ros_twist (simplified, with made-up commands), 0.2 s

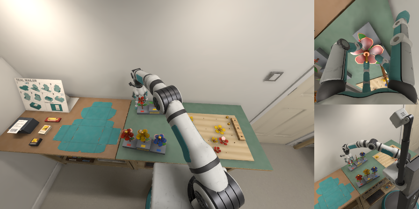R 683 371 163, 0 0 -100, 6 -100 0, 48, tips 0 -31 147, 97 -32 142, 19 26 147, -20 26 147, -97 -32 142. Base. Camera 21 195 894, 64 4 -76, 7 -100 0

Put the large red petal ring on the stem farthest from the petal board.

twist: {linear: {x: 0.000, y: 0.000, z: -0.018}, angular: {x: 0.00, y: 0.00, z: 0.00}}
gripper: {position: 0.033}
thumb: {thumb_x: 0.000, thumb_y: 0.000, thumb_z: 0.000}
index: {index_x: 0.000, index_y: 0.000, index_z: 0.000}
middle: {middle_x: 0.000, middle_y: 0.000, middle_z: 0.000}
ring: {ring_x: 0.000, ring_y: 0.000, ring_z: 0.000}
little: {little_x: 0.000, little_y: 0.000, little_z: 0.000}
cmd_vel: {linear: {x: 0.000, y: 0.000}, angular: {z: 0.00}}
